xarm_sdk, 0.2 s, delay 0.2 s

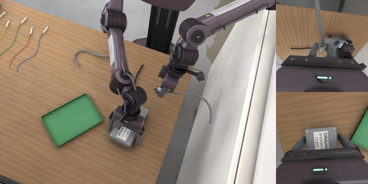R 728 10 35, 38 -7 -92, -18 -98 0, 110. L 555 110 156, 20 -17 -96, 98 -5 21, 31. Camera 1028 103 1053, -44 -8 -90, -28 96 5
right.set_servo_cartesian([728.4, 9.9, 34.9, -179.9, -22.9, -10.6])
right.set_gripper_position(850)
left.set_servo_cartesian([554.5, 109.9, 155.7, 167.8, 9.2, 85.0])
left.set_gripper_position(236)

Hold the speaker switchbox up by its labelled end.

right.set_servo_cartesian([728.7, 9.7, 20.3, -179.9, -22.9, -10.6])
left.set_servo_cartesian([554.4, 110.0, 156.0, 167.8, 9.2, 85.0])
left.set_gripper_position(1)
